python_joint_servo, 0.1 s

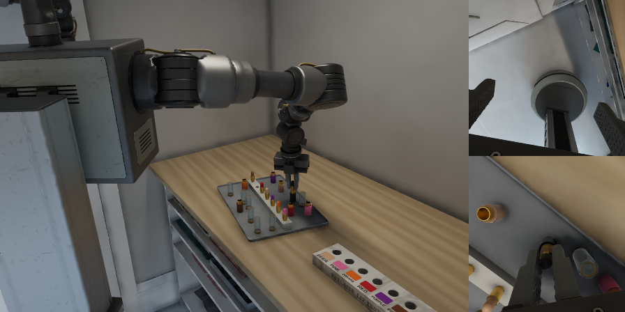R joints 73 62 -103 87 -54 -13 129, 500 -504 67, 18 -5 -98, -27 -96 0, 14. L joints 130 22 -130 85 -71 39 147, 575 260 435, 0 0 -100, 0 -100 0, 110. Torso joints 878. Camera -712 -467 675, 92 12 -38, 11 -99 -5
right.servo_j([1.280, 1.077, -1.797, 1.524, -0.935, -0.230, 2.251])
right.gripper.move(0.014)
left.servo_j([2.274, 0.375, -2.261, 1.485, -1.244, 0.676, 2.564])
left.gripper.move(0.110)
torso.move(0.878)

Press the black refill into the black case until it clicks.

right.servo_j([1.291, 1.083, -1.792, 1.534, -0.958, -0.221, 2.254])
right.gripper.move(0.000)
left.servo_j([2.275, 0.371, -2.262, 1.479, -1.246, 0.681, 2.560])
torso.move(0.877)
